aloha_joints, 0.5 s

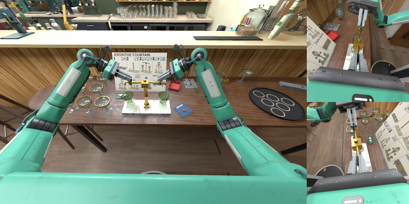R joints 51 18 -27 99 -95 91 -34, 603 -29 261, 1 81 -58, 100 0 1, 7. L joints 53 39 -32 98 -74 81 -44, 603 142 261, 0 -85 -52, -100 0 0, 7. Torso joints 582. Base. Camera 130 1 591, 67 1 -74, 1 -100 0
[0.919, 0.678, -0.563, 1.709, -1.293, 1.421, -0.769, 0.06, 0.899, 0.322, -0.469, 1.719, -1.661, 1.584, -0.587, 0.06, 0.582, 0.000, 0.000, 0.000]

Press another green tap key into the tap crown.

[0.907, 0.675, -0.572, 1.696, -1.300, 1.421, -0.783, 0.00, 0.889, 0.322, -0.479, 1.705, -1.668, 1.583, -0.602, 0.00, 0.580, 0.000, 0.000, 0.000]
